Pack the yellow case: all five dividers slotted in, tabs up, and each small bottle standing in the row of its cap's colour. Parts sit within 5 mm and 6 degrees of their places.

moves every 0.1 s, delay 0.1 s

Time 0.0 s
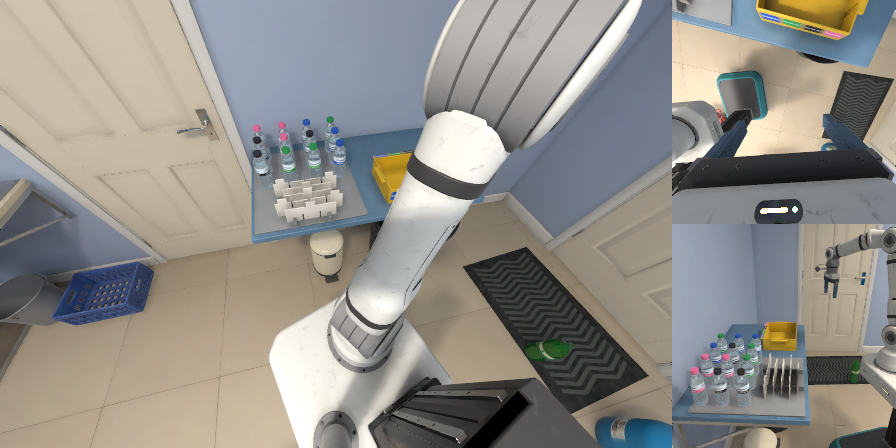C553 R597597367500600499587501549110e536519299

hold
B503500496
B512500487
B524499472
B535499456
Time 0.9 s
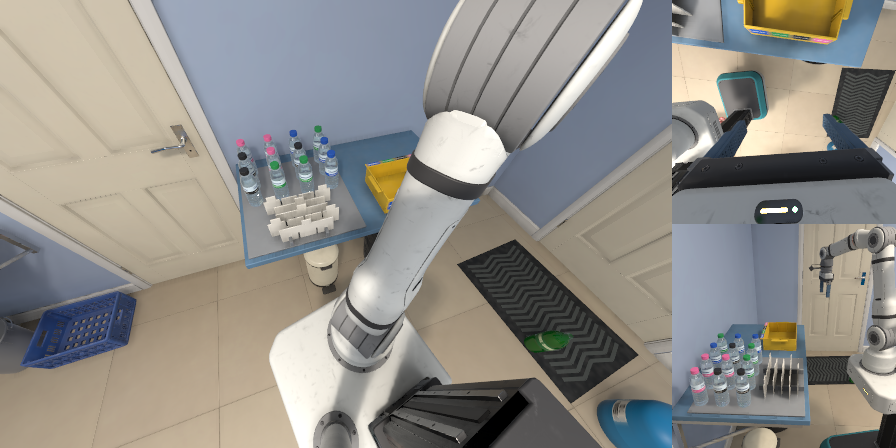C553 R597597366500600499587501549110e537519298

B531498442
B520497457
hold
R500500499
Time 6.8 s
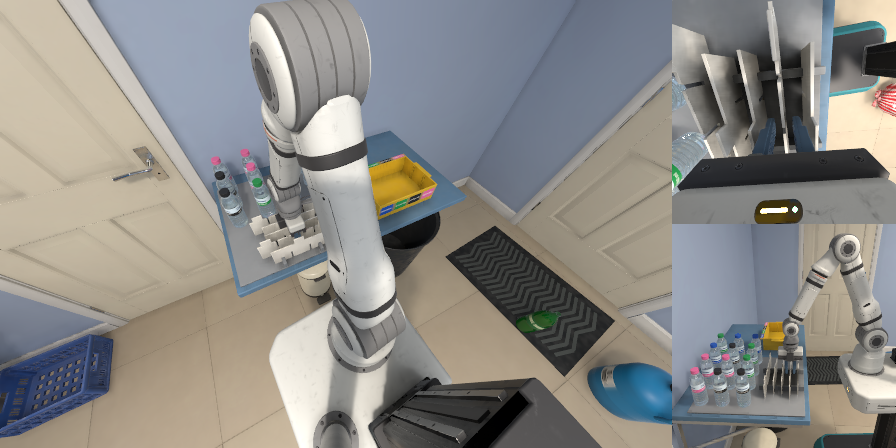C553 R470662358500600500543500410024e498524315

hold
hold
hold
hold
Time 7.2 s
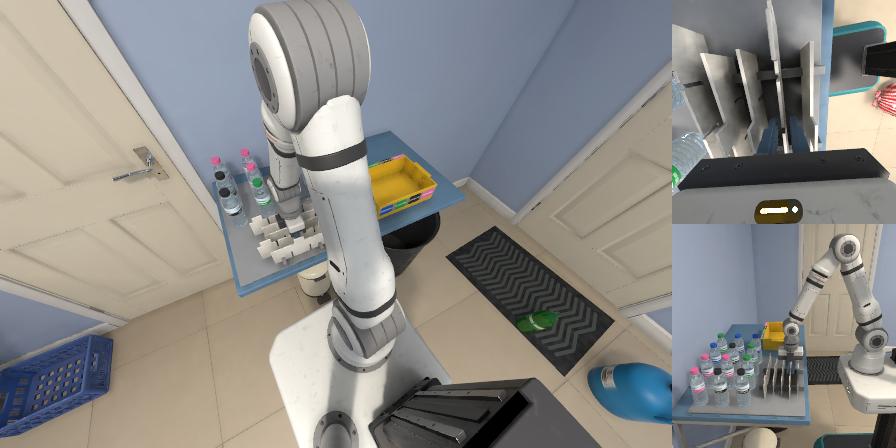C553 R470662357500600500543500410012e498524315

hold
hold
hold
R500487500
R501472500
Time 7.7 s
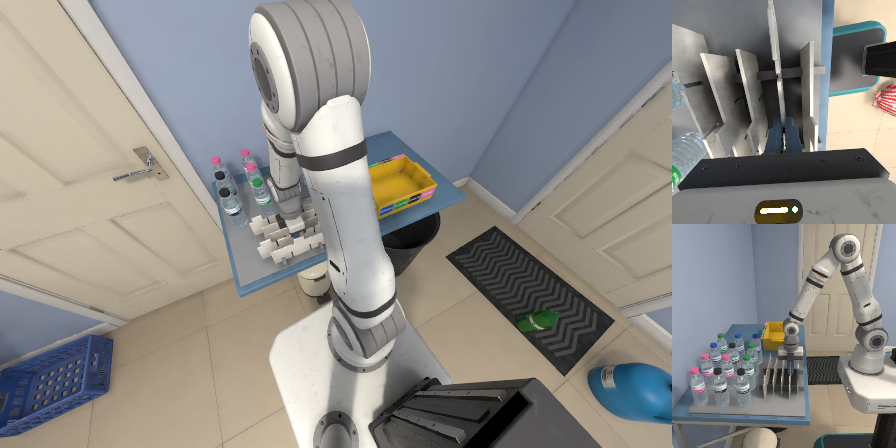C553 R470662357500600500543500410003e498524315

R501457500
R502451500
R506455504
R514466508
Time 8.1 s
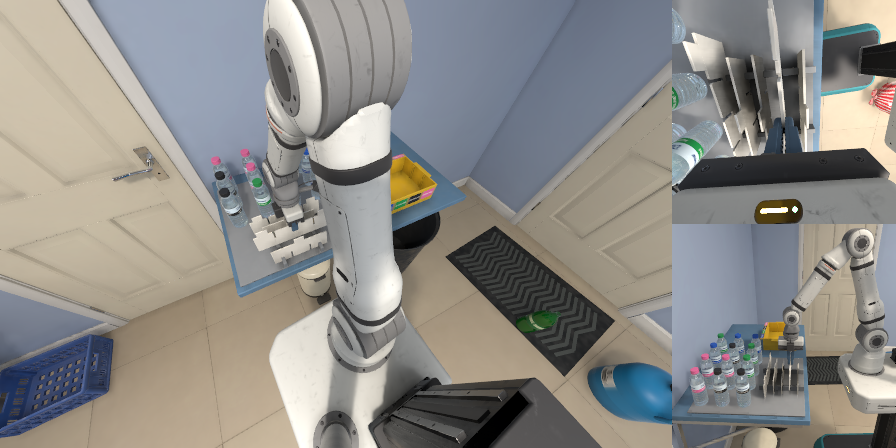C553 R471646358500600500543500410003e505519304

R526481517
R538491523500500499500
R545497528
R548499529
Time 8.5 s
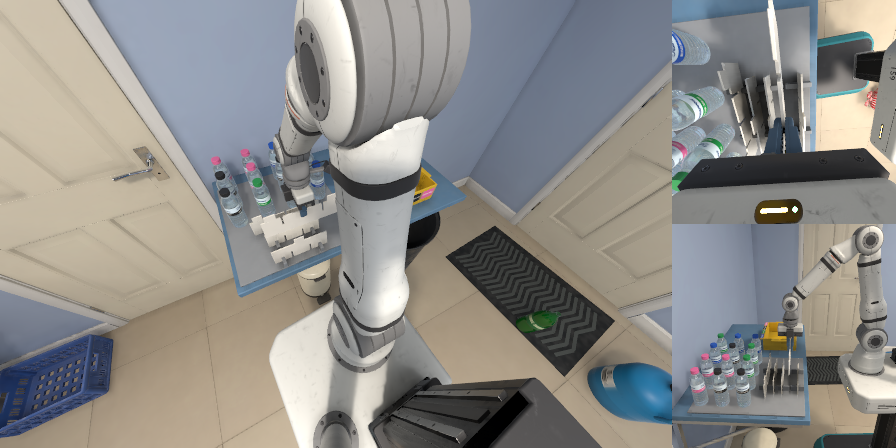C553 R483636365500600500543500410003e512517300

R549500529501500498500
R550499530
R550499530
R549499530
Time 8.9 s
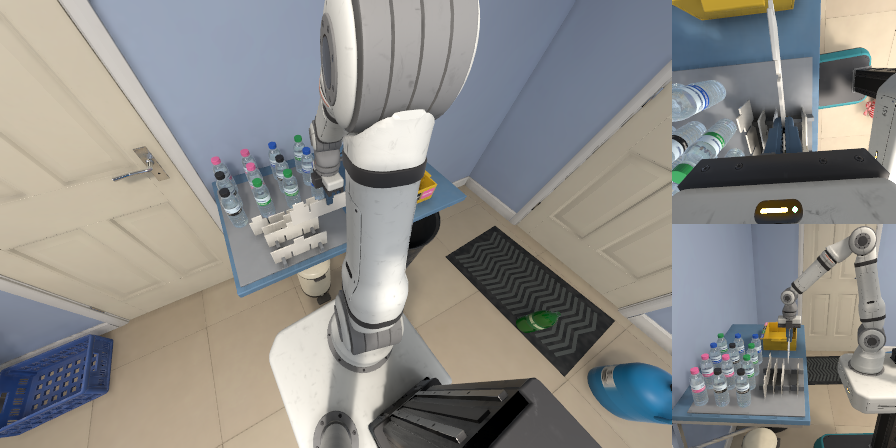C553 R501636376501600500543500410003e515518304

R549500530
R549500530501500498500
R550500530
R549499530
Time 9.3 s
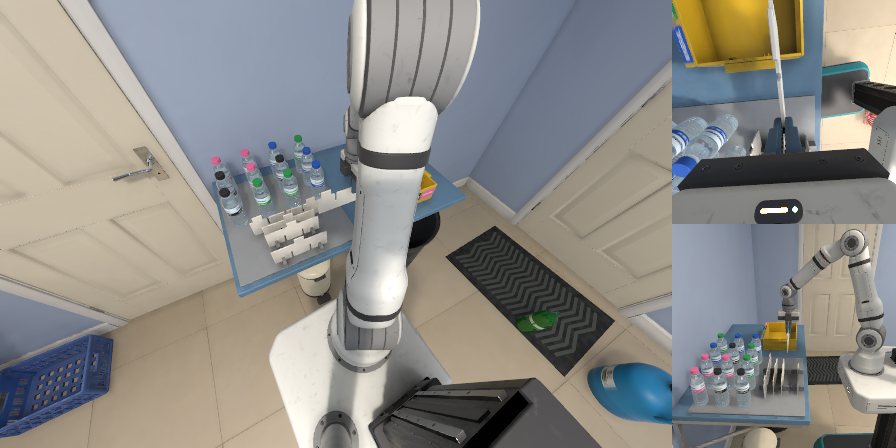C553 R521636388501600500543500410003e520521313

R549499530
R549499530
R550500530
R549500530501500498500
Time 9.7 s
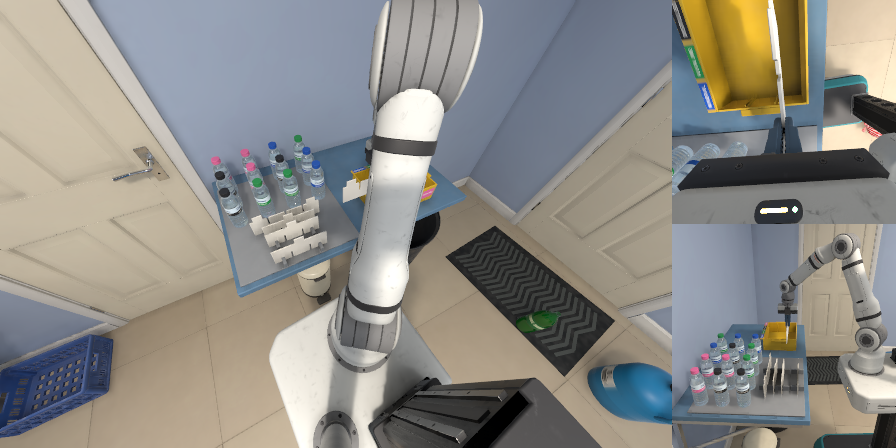C553 R541635400501600501543500410003e527525323

R548500529
R545500527
R535505521
R523510514
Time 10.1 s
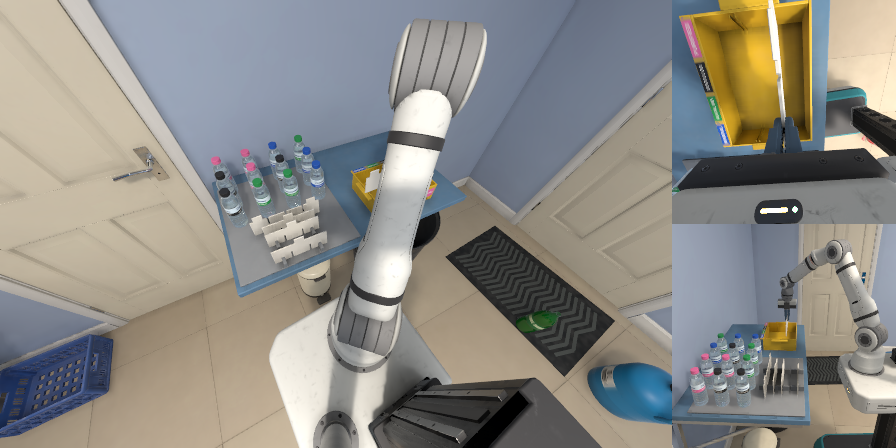C553 R561635412503600501543500410003e536531333

R510512506
R503511502
hold
R500502500
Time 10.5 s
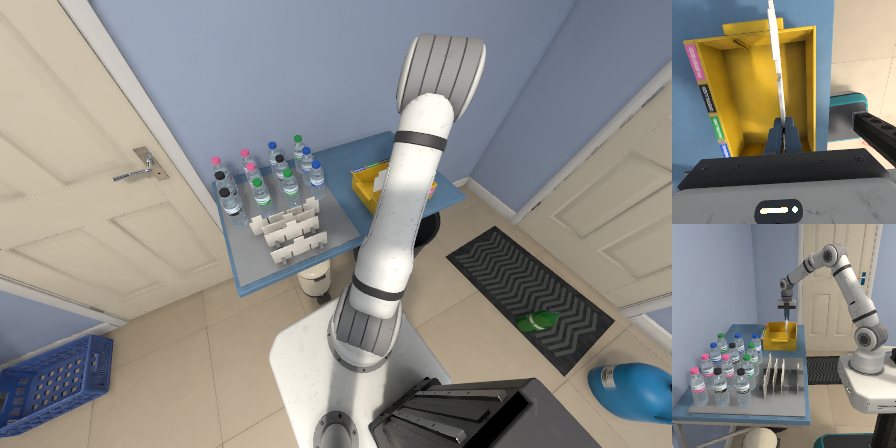C553 R567640415503600501543500410003e539535337

hold
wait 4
R499501500
R498502502
R497504503500500501500
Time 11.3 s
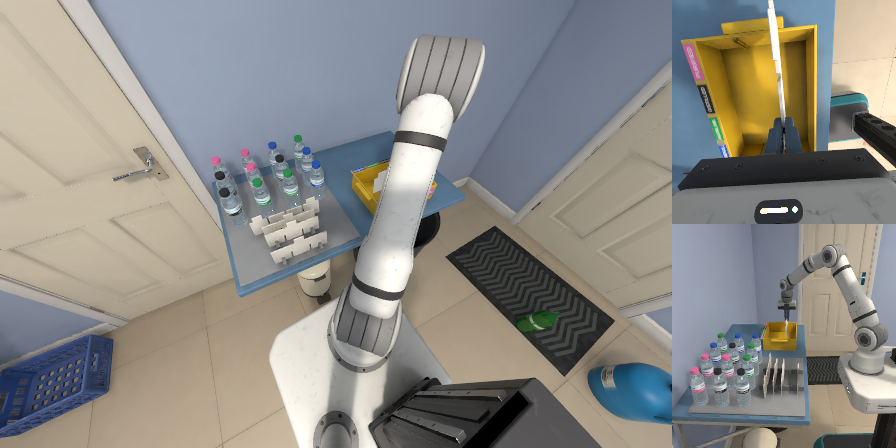C553 R567640416503600501543500410003e539535338

R498504503
R499505501
R500505500
R500505499
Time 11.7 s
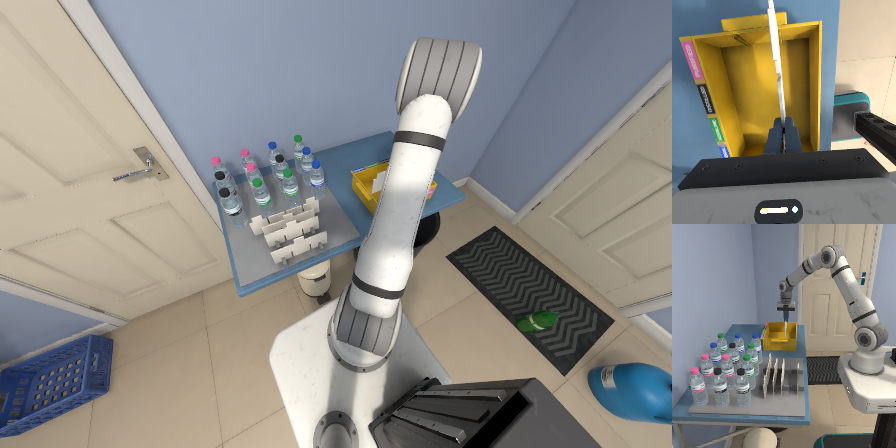C553 R566643417502600501543500410003e539536339

R500504499
R499502499
R499502500499500502500
R500503501498500503500
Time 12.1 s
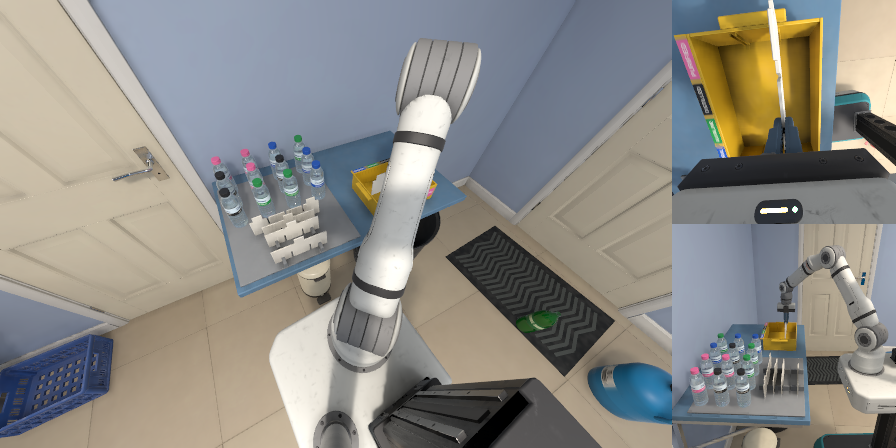C553 R566644416502600501543500410003e539537340

R501505501
R501505500
R501504500
R501505500
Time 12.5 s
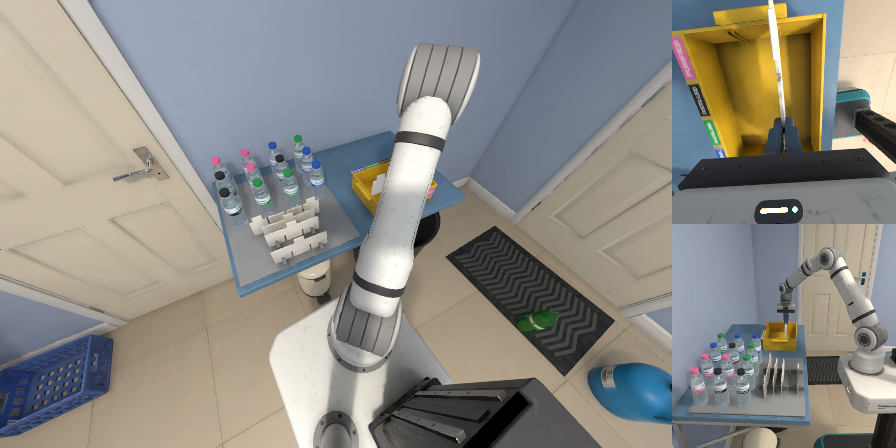C553 R566646417499600500543500410003e541538341

hold
hold
hold
hold
R500507500
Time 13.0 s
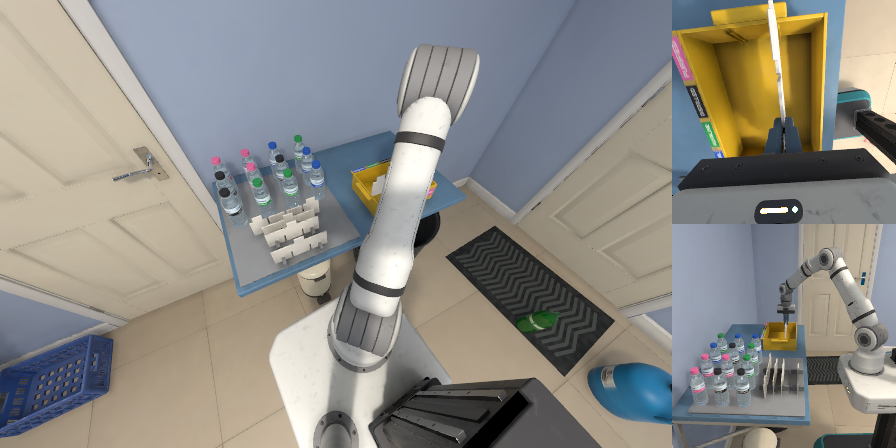C553 R566647417499600500543500410003e541539342

R500514500
R500520500
R500521500
R500522499
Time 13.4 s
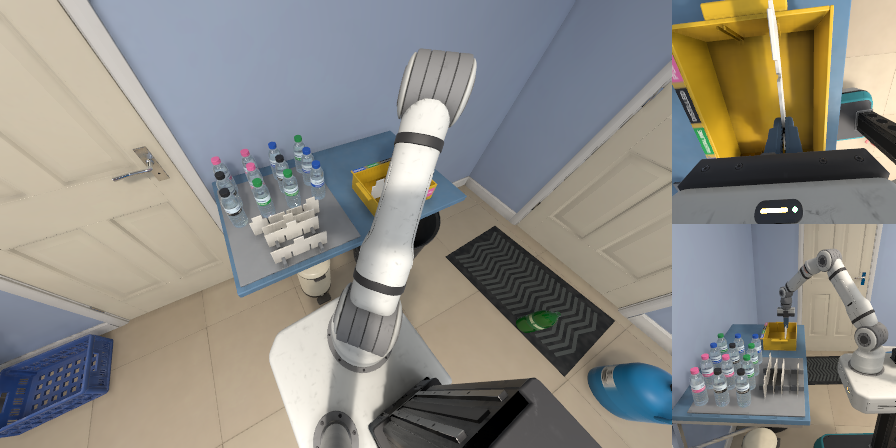C553 R566653417499600499543500410003e542541344

R500521500
R500516500
R500510500
R500507499
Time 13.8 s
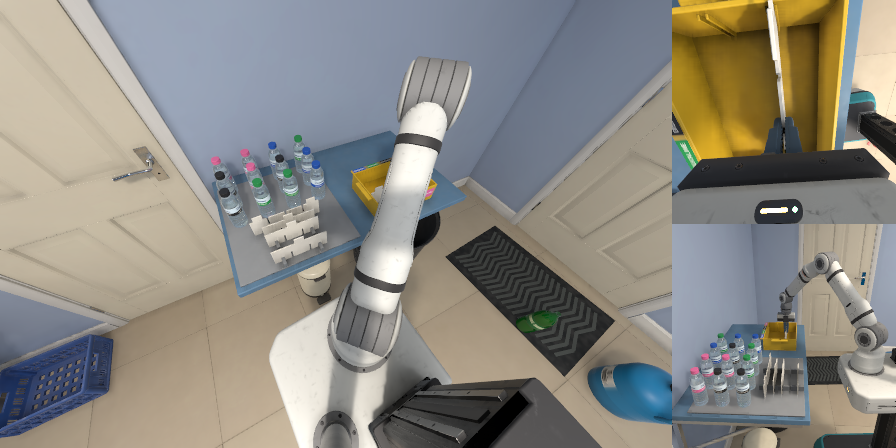C553 R566661417499600499543500410003e543544347

R500506500500500500521
hold
hold
hold
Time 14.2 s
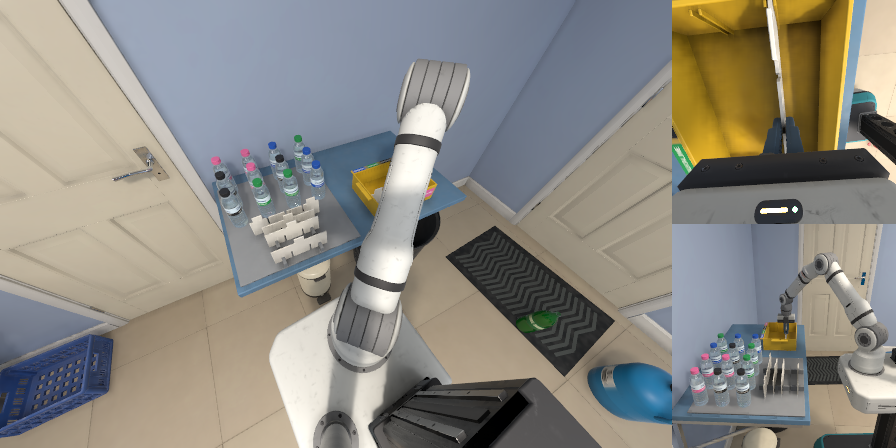C553 R566663417499600499543500410010e543545348

hold
hold
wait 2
R500487500
R500474500
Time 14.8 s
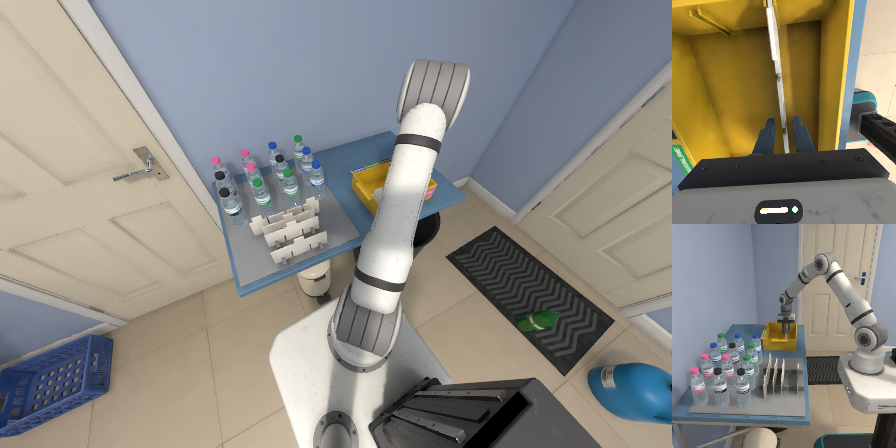C553 R566663417499600499543500410024e543545348

R499461499
R496458498
R488465496
R478478492
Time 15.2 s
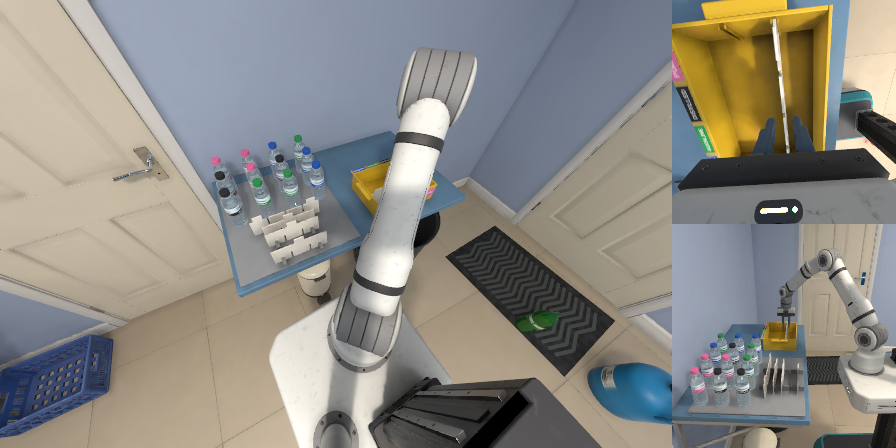C553 R566649416499600500543500410024e541539342

R464490488
R453496485
R448499483
R447500483
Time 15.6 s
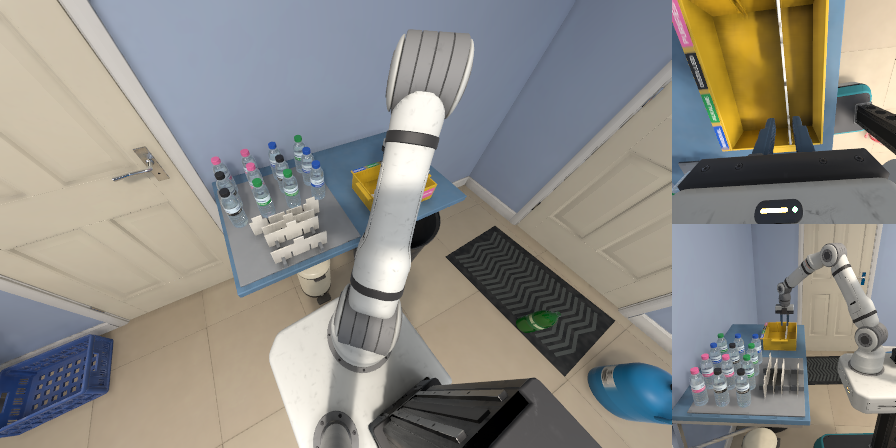C553 R552643412500600500543500410024e533533336

R447500483
R447500483
R447499483
R447499483
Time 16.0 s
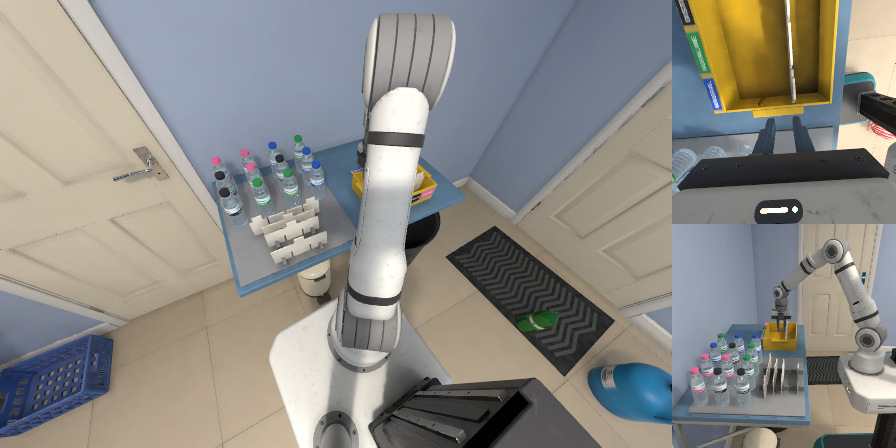C553 R530643405500600500543500410024e524528330

R447499483
R447500483
R448500483
R448500483
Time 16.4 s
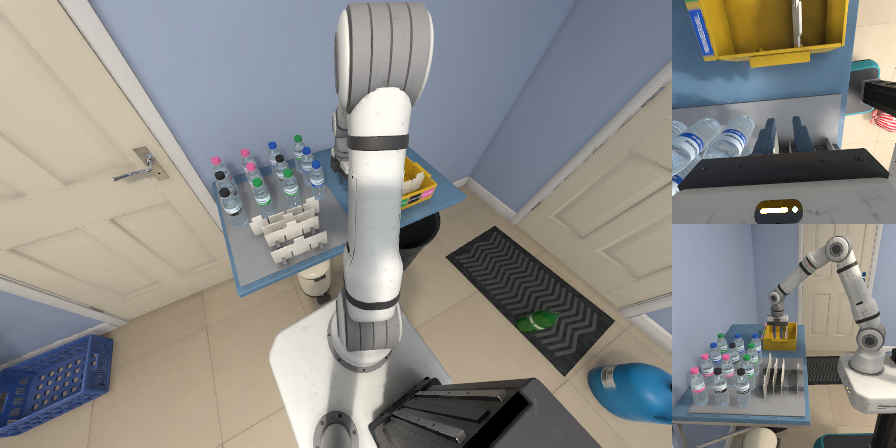C553 R508643398500600500543500410024e515526325

R447499483
R447499483
R447499482500499501500
R448499483
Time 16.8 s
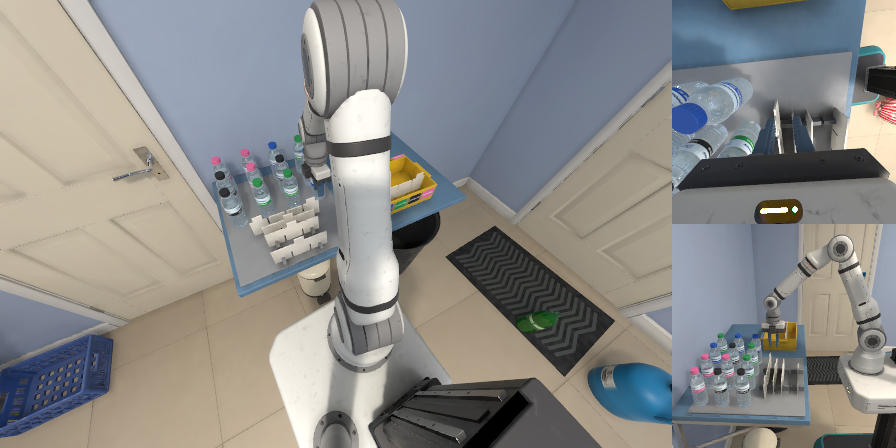C553 R486643391501600500543500410024e507525322

R449500483
R452501485
R463505488
R476510493
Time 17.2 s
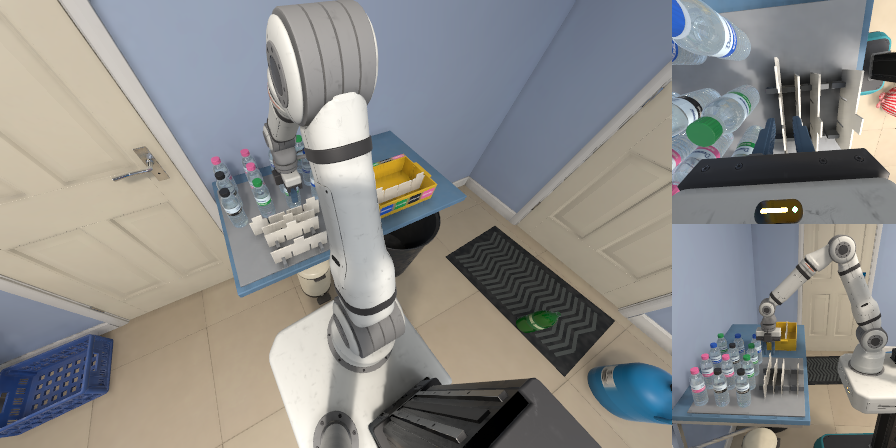C553 R465643384500600500544500410024e499525319

R489512497
R496511499
R500506500
hold
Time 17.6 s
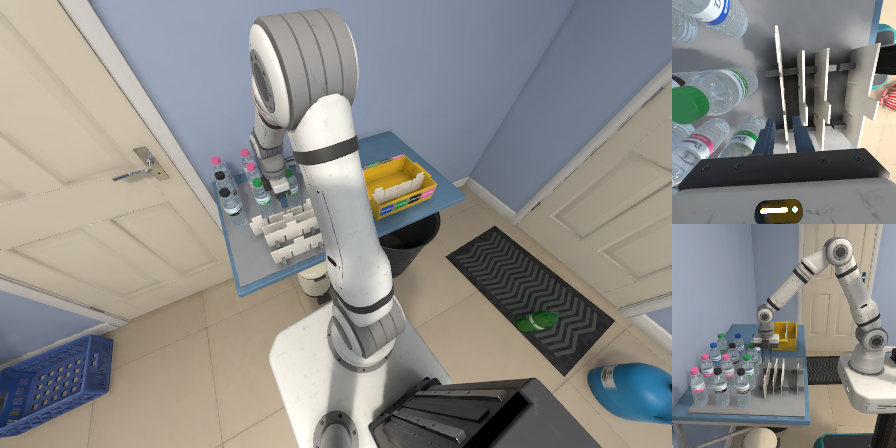C553 R459647382500600500544500410024e495527322

hold
R500500500
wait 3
R500510499
R499520499
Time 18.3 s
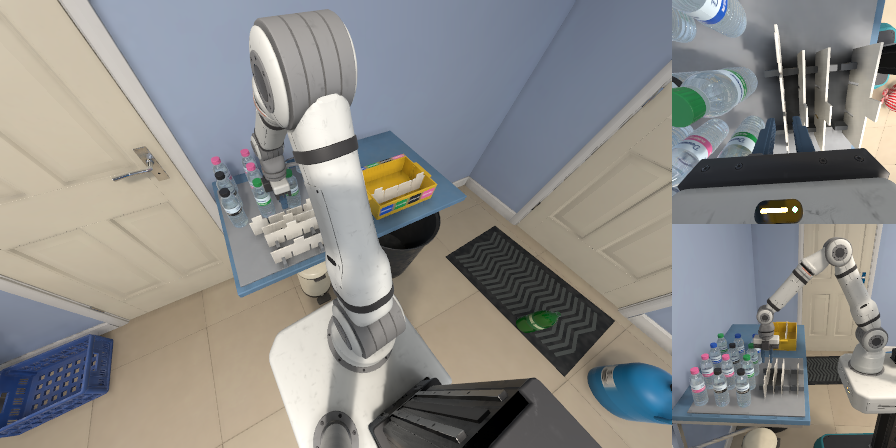C553 R459648382500600500544500410024e495527322

R499525500
R500524500
R501522499
R500518500
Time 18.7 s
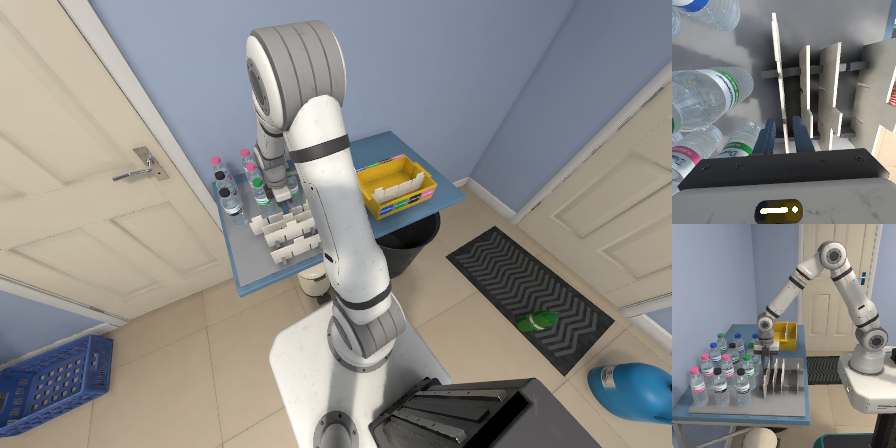C553 R459657382500600500544500410024e492530326

R500510500
R500504500
hold
R500500500500500500476
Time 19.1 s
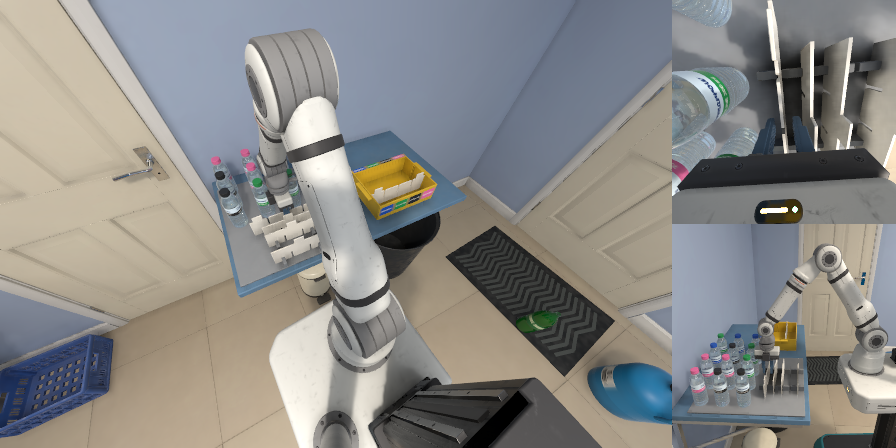C553 R459662381500600500544500410024e491532329

hold
hold
R500499500
hold
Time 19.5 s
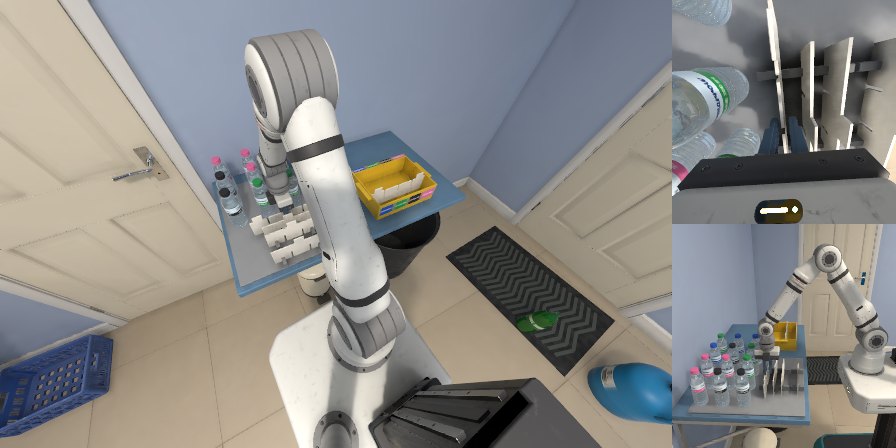C553 R459662381500600500544500410009e491532329

hold
hold
hold
R500487500
R500472500
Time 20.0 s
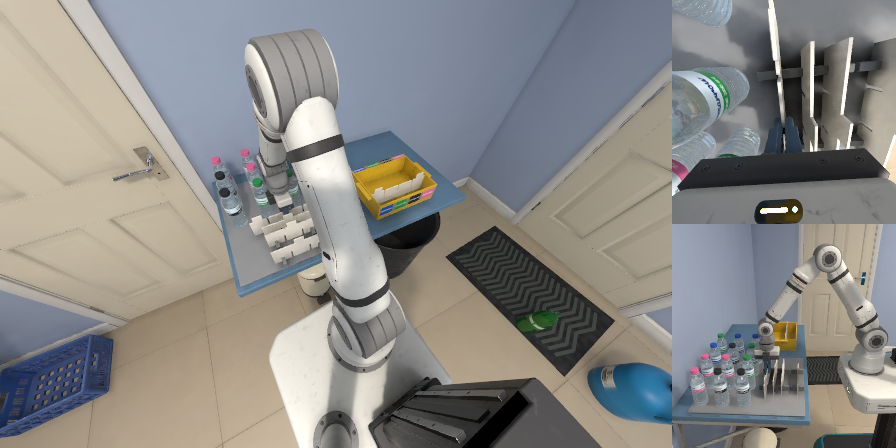C553 R459662382500600500544500410003e491532329

R500457499
R502451500
R507455503
R515466507
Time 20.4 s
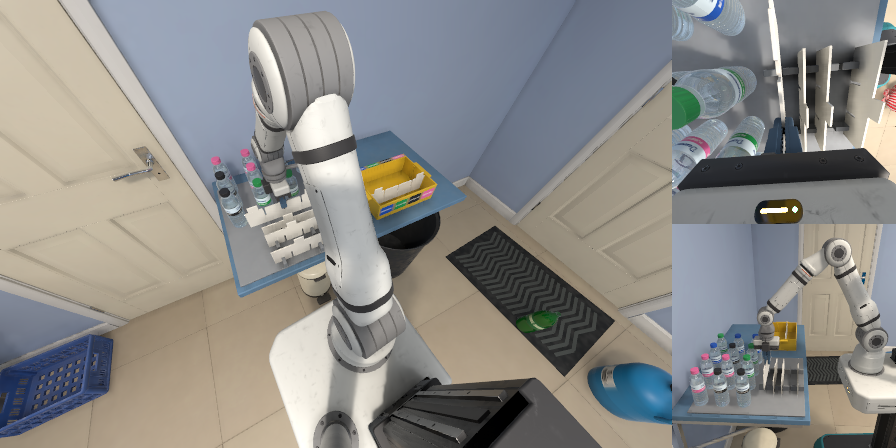C553 R459646382500600500544500410003e496527321

R528481514
R539492520500500499500
R547498524
R550499524
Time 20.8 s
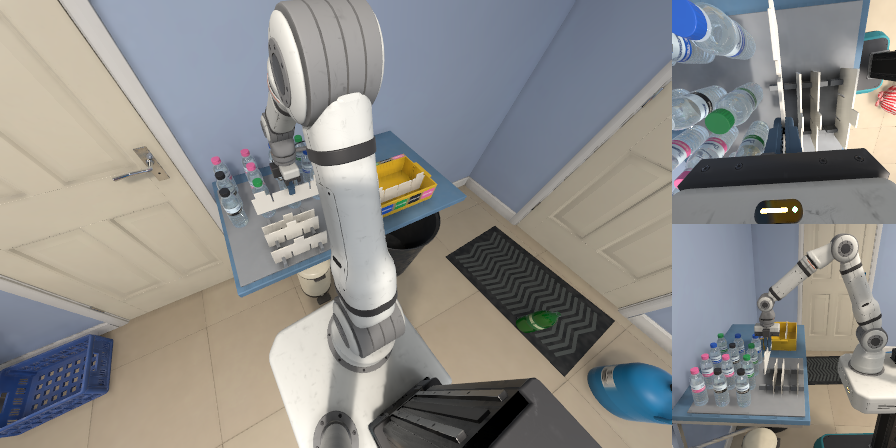C553 R469637387500600500544500410003e502524318

R551499525501500499500
R552500525
R551500525
R551500525
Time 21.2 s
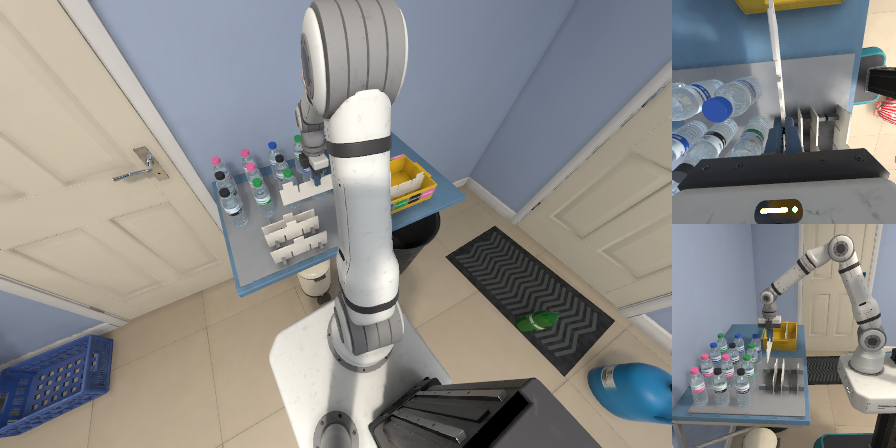C553 R490637397500600500544500410003e509525322

R551499525501501498500
R551500525
R551499525
R551500525
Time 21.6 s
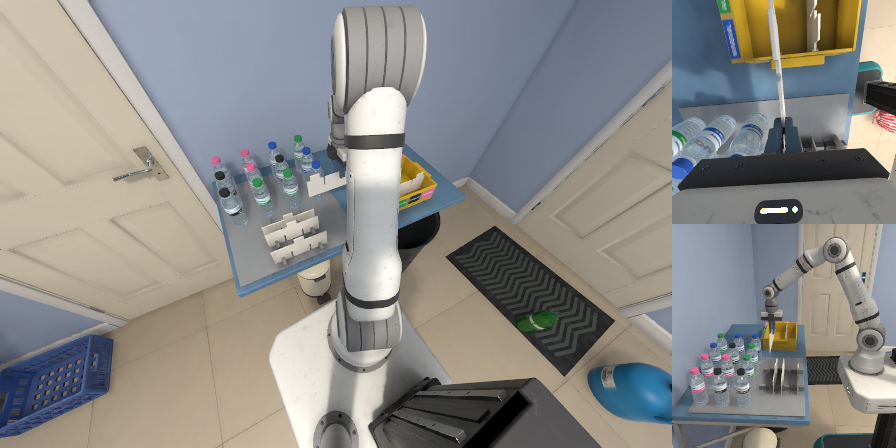C553 R511636407501600501543500410003e516527328

R551499526
R551500525500500499500
R551499526
R551499525501500498500
